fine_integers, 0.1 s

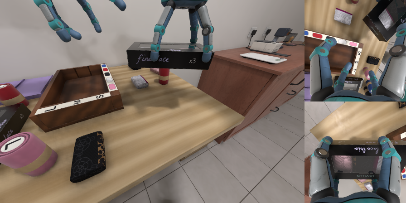R 431 -45 161, 1 0 -100, 71 70 1, 126, tips 0 -72 122, 72 0 122, 0 72 122, -72 0 122. L 429 164 200, 3 -26 -96, -1 -97 26, 106, tips 0 98 106, 63 0 123, 0 -21 123, -63 0 123. Base. Camera 162 3 215, 79 3 -62, 4 -100 0
43108,-4465,16105,12060,28892,134,12610,0,-7199,12230,7244,0,12200,0,7228,12203,-7241,0,12207,42934,16395,19986,28777,-126,457,10609,0,9841,10569,6289,0,12319,0,-2108,12299,-6284,0,12343,0,0,0

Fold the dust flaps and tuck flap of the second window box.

43102,-4473,16109,12063,28903,135,11627,-100,-5703,12630,5445,-300,12700,-300,5137,12701,-5338,-300,12707,42935,16388,19977,28779,-126,440,10634,0,9838,10567,6229,0,12302,0,-2115,12292,-6221,0,12323,-71,-369,795
